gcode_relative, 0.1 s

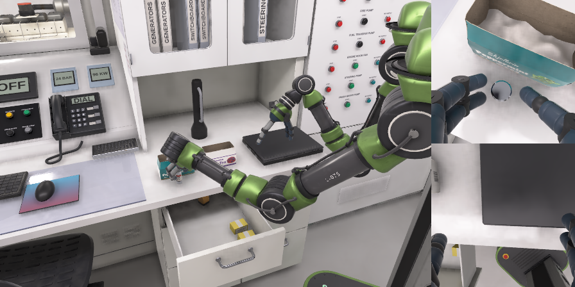R 454 -218 297, 15 -1 -99, -63 -77 -8, 126, tips 0 -75 146, 12 74 147, -12 74 147. L 734 60 234, 47 -24 -85, -44 -90 1, 37, tips 0 28 145, 12 -27 147, -12 -26 147. Camera 193 867 903, 38 -78 -50, -91 -42 -2

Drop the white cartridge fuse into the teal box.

T2 G91 G1 X-0.1 Y-0.1 Z0.3 A0.0 B0.3 C0.0 S36.9
